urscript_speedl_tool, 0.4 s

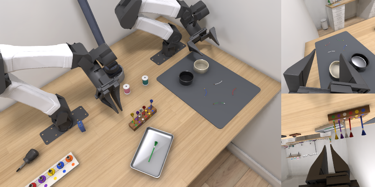R -132 653 422, 57 46 -69, 76 3 65, 14. L 237 631 693, 46 37 -80, -86 40 -31, 75. Camera 761, -6 80 60, 100 8 0

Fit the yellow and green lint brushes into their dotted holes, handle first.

speedl(in_tool([0.021, 0.020, 0.012, -0.07, -0.13, -0.12]), a=5) # right
rq_move(207) # right
speedl(in_tool([0.000, 0.000, 0.000, 0.00, 0.00, 0.00]), a=5) # left
rq_move(0) # left
